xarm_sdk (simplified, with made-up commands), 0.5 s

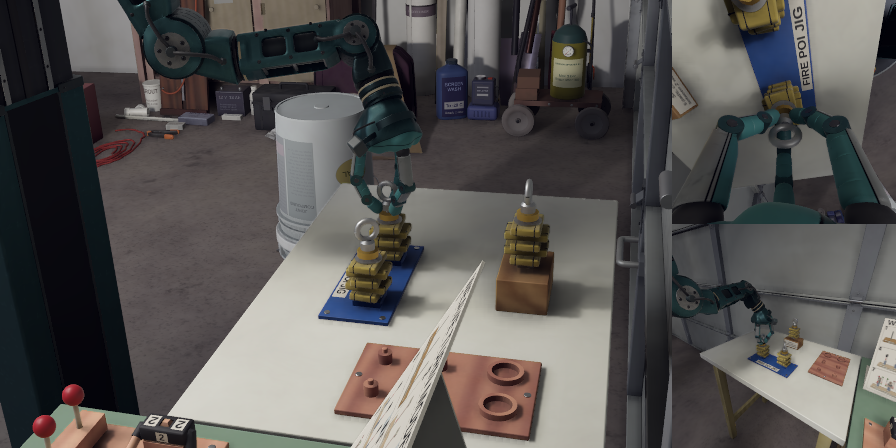R 493 144 102, -1 0 -100, -87 50 1, 14, tips 0 -15 153, 14 8 153, -13 8 152. Base. Camera 1071 -977 647, -47 78 -42, 87 49 -5
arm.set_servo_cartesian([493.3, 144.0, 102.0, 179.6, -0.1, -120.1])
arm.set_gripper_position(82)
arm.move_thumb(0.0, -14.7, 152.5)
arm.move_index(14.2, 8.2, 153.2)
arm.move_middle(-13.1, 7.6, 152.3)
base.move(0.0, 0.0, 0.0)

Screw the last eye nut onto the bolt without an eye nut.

arm.set_servo_cartesian([493.1, 144.4, 101.0, 179.5, 0.0, -176.6])
arm.set_gripper_position(0)
arm.move_thumb(0.0, -3.2, 147.0)
arm.move_index(-0.8, -0.8, 143.9)
arm.move_middle(0.2, 0.0, 144.2)
base.move(0.1, 0.0, 0.0)
